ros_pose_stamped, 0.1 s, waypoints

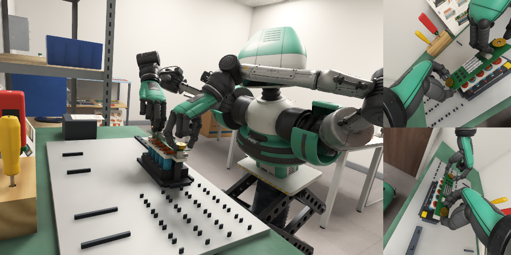R 512 -80 126, 0 1 -100, 17 99 1, 32, tips 15 23 124, 24 70 125, 6 70 125, -10 41 66, -21 39 59. L 509 84 125, 0 1 -100, -99 13 0, 29, tips 15 -25 124, 24 -69 126, 6 -69 125, -10 -40 66, -22 -39 60. Base. Camera 821 587 313, -54 -81 -24, -84 52 13
right_pose: {position: {x: 0.5120, y: -0.0803, z: 0.1265}, orientation: {x: 0.086, y: 0.996, z: 0.004, w: 0.001}}
right_gripper: {position: 0.0316}
right_thumb: {thumb_x: 0.0147, thumb_y: 0.0234, thumb_z: 0.1243}
right_index: {index_x: 0.0237, index_y: 0.0695, index_z: 0.1252}
right_middle: {middle_x: 0.0064, middle_y: 0.0703, middle_z: 0.1254}
right_ring: {ring_x: -0.0098, ring_y: 0.0406, ring_z: 0.0660}
right_little: {little_x: -0.0211, little_y: 0.0394, little_z: 0.0593}
left_pose: {position: {x: 0.5092, y: 0.0844, z: 0.1246}, orientation: {x: -0.661, y: 0.751, z: 0.002, w: 0.002}}
left_gripper: {position: 0.0289}
left_thumb: {thumb_x: 0.0149, thumb_y: -0.0250, thumb_z: 0.1244}
left_index: {index_x: 0.0238, index_y: -0.0688, index_z: 0.1255}
left_middle: {middle_x: 0.0061, middle_y: -0.0690, middle_z: 0.1250}
left_ring: {ring_x: -0.0099, ring_y: -0.0403, ring_z: 0.0662}
left_little: {little_x: -0.0216, little_y: -0.0388, little_z: 0.0599}
base: {forward: 0.0000, left: 0.0000, turn_left: 0.000}

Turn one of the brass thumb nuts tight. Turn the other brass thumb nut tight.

right_pose: {position: {x: 0.5104, y: -0.0804, z: 0.1372}, orientation: {x: 0.083, y: 0.997, z: 0.001, w: 0.001}}
right_gripper: {position: 0.0322}
right_thumb: {thumb_x: 0.0145, thumb_y: 0.0232, thumb_z: 0.1243}
right_index: {index_x: 0.0239, index_y: 0.0707, index_z: 0.1257}
right_middle: {middle_x: 0.0064, middle_y: 0.0709, middle_z: 0.1254}
right_ring: {ring_x: -0.0098, ring_y: 0.0406, ring_z: 0.0655}
right_little: {little_x: -0.0209, little_y: 0.0394, little_z: 0.0594}
left_pose: {position: {x: 0.5094, y: 0.0849, z: 0.1243}, orientation: {x: -0.659, y: 0.752, z: 0.003, w: 0.000}}
left_gripper: {position: 0.0290}
left_thumb: {thumb_x: 0.0151, thumb_y: -0.0248, thumb_z: 0.1244}
left_index: {index_x: 0.0236, index_y: -0.0692, index_z: 0.1254}
left_middle: {middle_x: 0.0064, middle_y: -0.0686, middle_z: 0.1257}
left_ring: {ring_x: -0.0099, ring_y: -0.0404, ring_z: 0.0662}
left_little: {little_x: -0.0214, little_y: -0.0387, little_z: 0.0599}
base: {forward: -0.0002, left: 0.0002, turn_left: 0.001}
